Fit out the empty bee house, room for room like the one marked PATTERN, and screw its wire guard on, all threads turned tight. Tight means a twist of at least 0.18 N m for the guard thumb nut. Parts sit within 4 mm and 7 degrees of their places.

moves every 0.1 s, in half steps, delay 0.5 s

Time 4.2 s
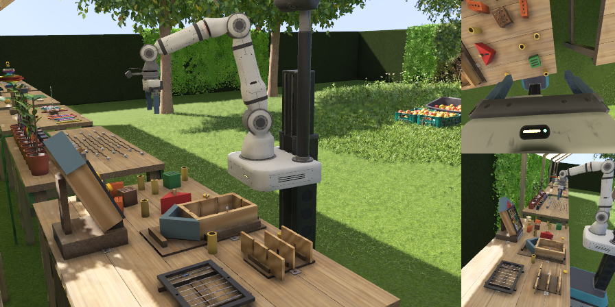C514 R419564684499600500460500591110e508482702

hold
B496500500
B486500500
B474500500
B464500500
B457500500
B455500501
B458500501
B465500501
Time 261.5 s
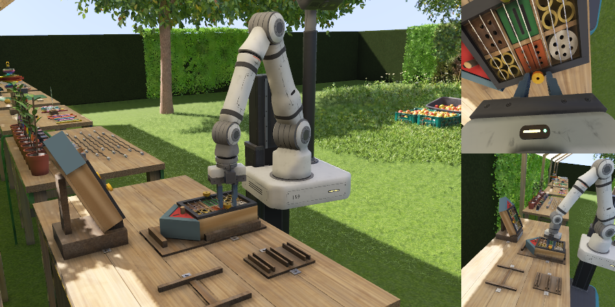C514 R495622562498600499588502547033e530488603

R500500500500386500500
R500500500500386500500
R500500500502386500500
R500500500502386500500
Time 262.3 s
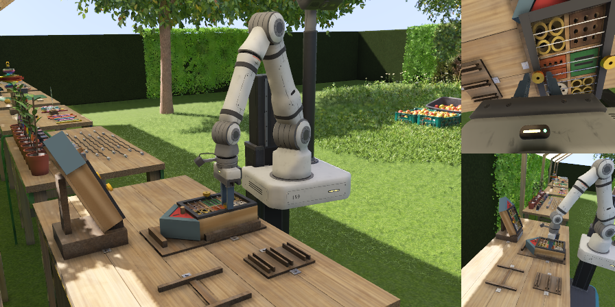C514 R495622562499600499443500582033e530488603

R500500500502384500500
R500500500502384500500
R500500502502386500500
R500500500502386500500
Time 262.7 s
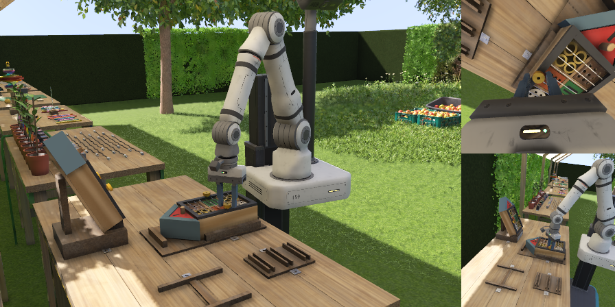C514 R495622562499600499400499501033e530488604

R500500500500386500500
R500500500500386500500
R500498500502386500500
R500498500502392500467
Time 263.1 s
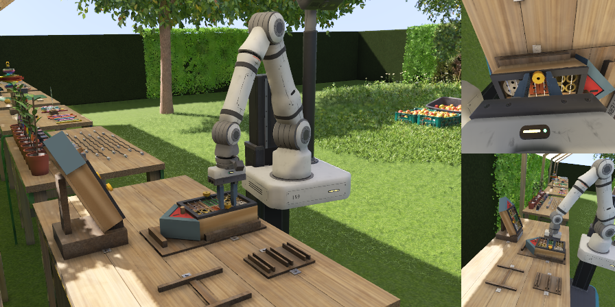C514 R495622562499600500426499433033e530488603

R500500500500432500500
R500500500500476500500
hold
hold
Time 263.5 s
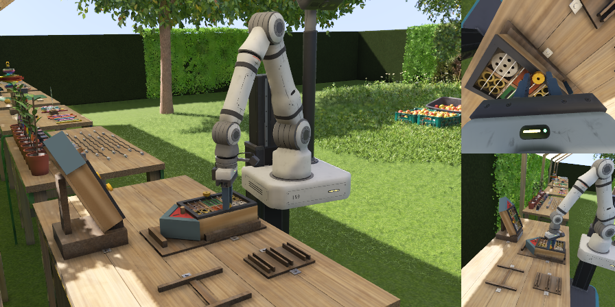C514 R495622562498600499501499400033e530488603

R500500500
hold
hold
R500500500500546500500
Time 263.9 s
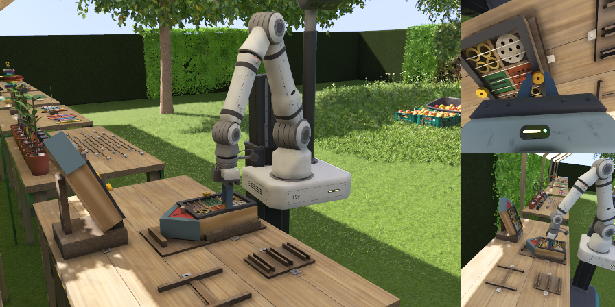C514 R495622562498600499531500405024e530488603

R500500500498594500500
R500500500498612500500
R500500500498614500500
R500500500498614500500
R500500500498614500500
R500500502498614500500
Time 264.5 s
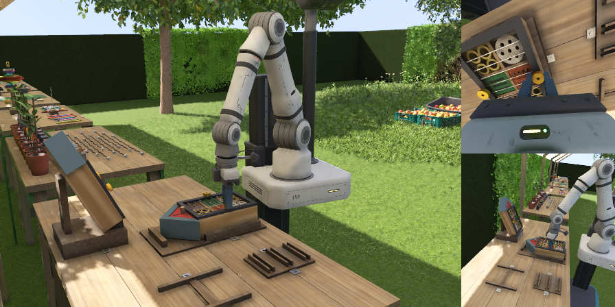C514 R495622562498600500498499400023e530488603

R500500502498616502500
R500500502498616502500
R500500502498614502500
R502500502498614502500
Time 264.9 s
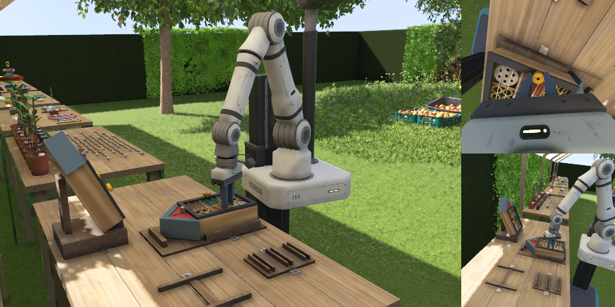C514 R495622562499600500424499435023e530488603

R502500502500614500500
R502500502500614500500
R502500502500614500500
R502500502498614500500
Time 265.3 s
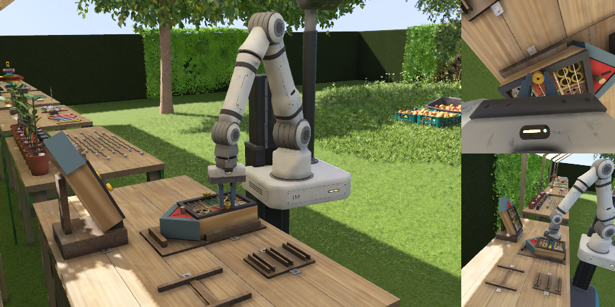C514 R495622562499600499400499503023e530488603

R502500500498614500500
R502500500498614500500
R502500500498614500500
R502500500498614500500
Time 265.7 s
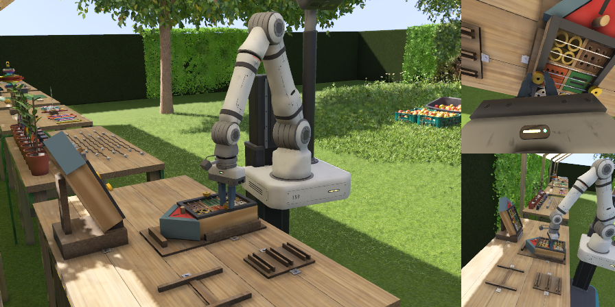C514 R495622562499600500436499577023e530488603

R502500500498616500500
R502500500498616502500
R502500500498614502500
R502500498498614502500
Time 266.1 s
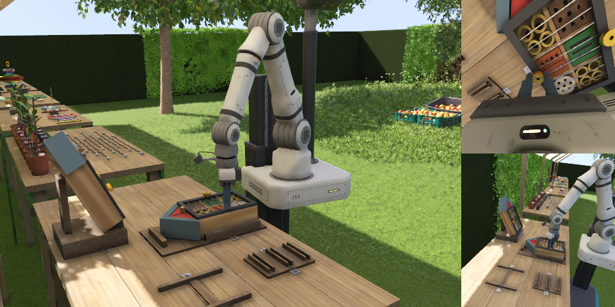C514 R495623562499600500514500599023e530488603

R502500498498614502500
R502500498498614502500
R502500498498606502500
R500500498498568502500
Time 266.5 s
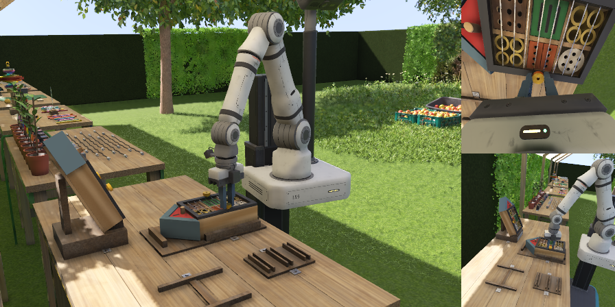C514 R495623562499600500584501555023e530488603

R500500498498526502500
hold
hold
R500500500500500502510
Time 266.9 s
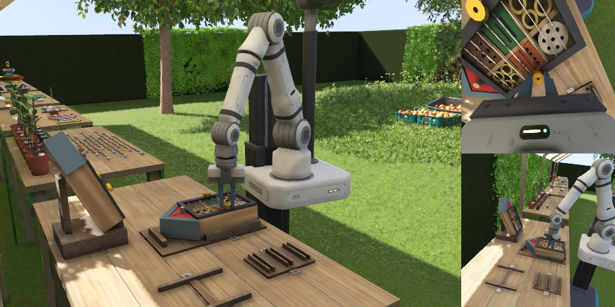C514 R495623562499600500594501466023e529488603

hold
hold
hold
R500500500500492500500
R500500500500452500500
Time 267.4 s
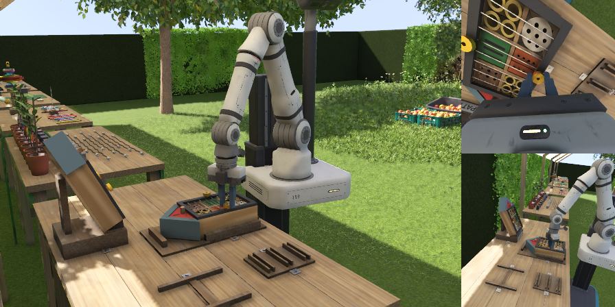C514 R495623562499600500589501455023e530488603

R500500500500410500500
R500498500502390500500
R500498500502386500500
R500500500502386498500
